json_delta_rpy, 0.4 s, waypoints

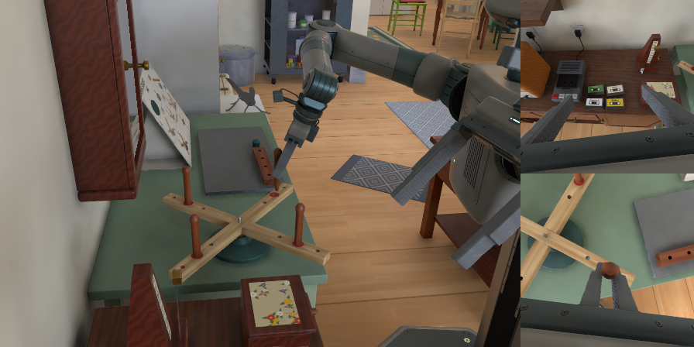R 548 -156 141, 36 -7 -93, -19 -98 0, 16. L 360 499 408, 65 20 -73, 31 -95 2, 128. Base. Camera 555 1034 743, 3 -89 -46, -100 -4 1

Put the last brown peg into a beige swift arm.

{"right": {"position": {"x": 4.5, "y": -3.1, "z": -22.4}, "rotation": {"roll": 0.2, "pitch": -0.5, "yaw": 0.1}, "grip": 0.00}, "left": {"position": {"x": -0.3, "y": 0.1, "z": 0.1}, "rotation": {"roll": 0.1, "pitch": -0.1, "yaw": 0.0}}, "base": {"forward": -0.1, "left": 0.2, "turn_left": 0.0}}
